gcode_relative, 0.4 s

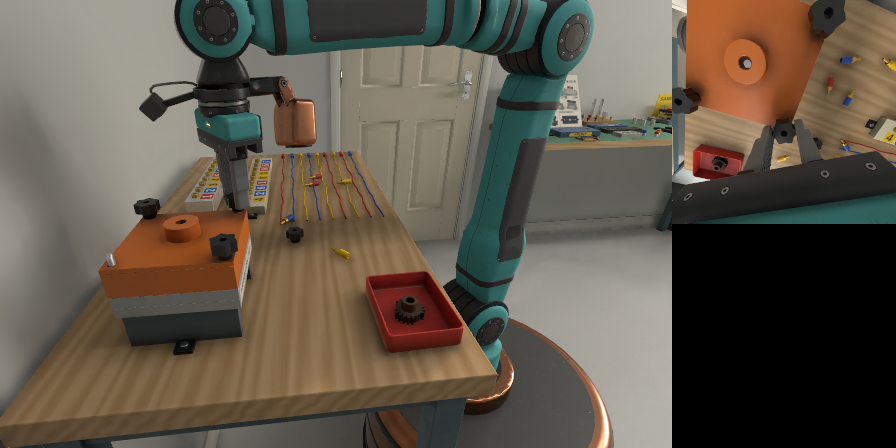R 494 263 147, 0 0 -100, 73 -69 0, 30. Camera 273 731 349, 14 -88 -45, -99 -15 -1

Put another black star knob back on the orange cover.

G91 G1 X0.0 Y0.0 Z0.0 A0.0 B0.0 C22.9 S44.9
